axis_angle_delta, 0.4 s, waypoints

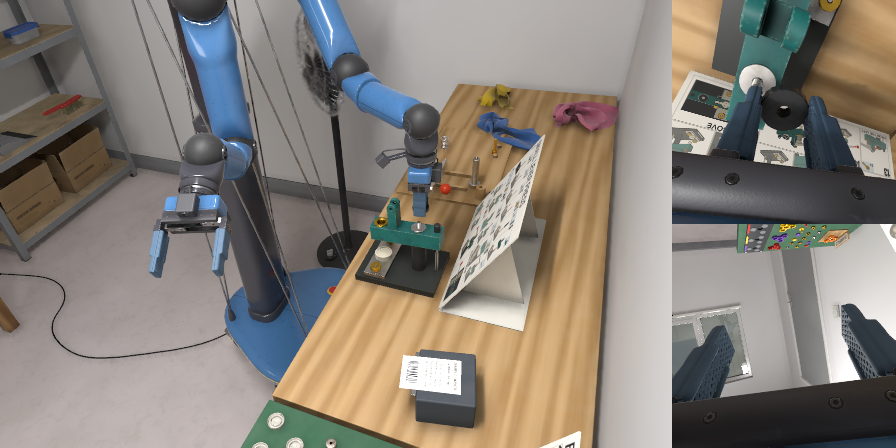R 279 -656 1168, 31 -85 -42, 94 34 0, 94. L 516 -135 973, -1 1 -100, -17 99 1, 38. Base. Camera 802 -1102 1717, -37 70 -61, 91 40 -10

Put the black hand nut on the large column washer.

right position: 0.0 0.0 0.0
left position: 0.2 -2.7 -0.2; rotation: -0.45 -0.53 0.72 0.7; gripper: 2.8
base: 0.0 0.0 0.0
